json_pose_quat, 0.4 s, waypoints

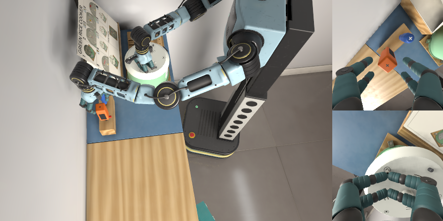R 471 83 956, 0 -1 -100, 75 -66 1, 0, tips 19 -7 110, 19 8 110, -19 6 109, -19 -6 108. L 604 360 1035, 0 0 -100, -44 -90 0, 62, tips 19 39 131, 19 -39 131, -19 -39 131, -19 39 131. Base. Camera 237 772 1971, 7 -42 -90, -98 -20 2
{"right": {"position": [0.471, 0.083, 0.956], "rotation": [0.004, 0.910, 0.415, -0.001], "gripper": 0.000, "thumb": [0.019, -0.007, 0.110], "index": [0.019, 0.008, 0.110], "middle": [-0.019, 0.006, 0.109], "ring": [-0.019, -0.006, 0.108]}, "left": {"position": [0.604, 0.360, 1.035], "rotation": [0.000, 0.975, -0.224, 0.000], "gripper": 0.062, "thumb": [0.019, 0.039, 0.131], "index": [0.019, -0.039, 0.131], "middle": [-0.019, -0.039, 0.131], "ring": [-0.019, 0.039, 0.131]}, "base": [0.000, 0.000, 0.000]}

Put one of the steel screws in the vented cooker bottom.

{"right": {"position": [0.471, 0.083, 0.951], "thumb": [0.019, -0.004, 0.108], "index": [0.019, 0.003, 0.106], "middle": [-0.019, 0.003, 0.107], "ring": [-0.019, -0.003, 0.107]}}
